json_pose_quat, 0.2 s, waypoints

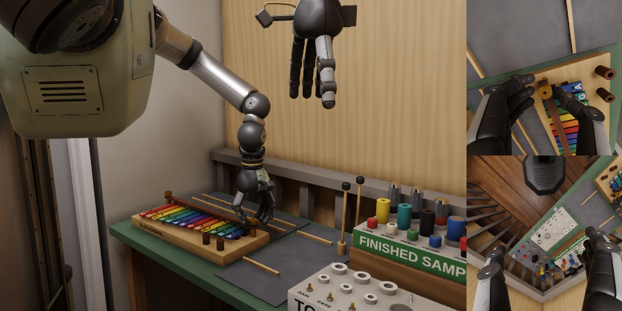R 410 -33 466, 0 0 -100, 0 100 0, 126, tips 0 -75 145, 23 74 147, 0 74 147, -23 74 147. L 340 391 85, 0 0 -100, -93 -37 0, 32, tips 0 26 145, 23 -24 146, 0 -24 146, -23 -24 146. Base. Camera 251 -706 531, 3 97 -24, 100 -4 -3
{"right": {"position": [0.410, -0.033, 0.466], "rotation": [0.002, 0.000, -1.000, 0.000], "gripper": 0.126, "thumb": [0.000, -0.075, 0.145], "index": [0.023, 0.074, 0.147], "middle": [0.000, 0.074, 0.147], "ring": [-0.023, 0.074, 0.147]}, "left": {"position": [0.340, 0.391, 0.085], "rotation": [0.002, -0.827, 0.561, -0.001], "gripper": 0.032, "thumb": [0.000, 0.026, 0.145], "index": [0.023, -0.024, 0.146], "middle": [0.000, -0.024, 0.146], "ring": [-0.023, -0.024, 0.146]}, "base": [0.000, 0.000, 0.000]}

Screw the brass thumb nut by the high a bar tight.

{"right": {"rotation": [0.001, 0.000, -1.000, 0.000]}, "left": {"rotation": [0.002, -0.928, 0.373, 0.000], "index": [0.023, -0.023, 0.146], "ring": [-0.023, -0.023, 0.146]}}
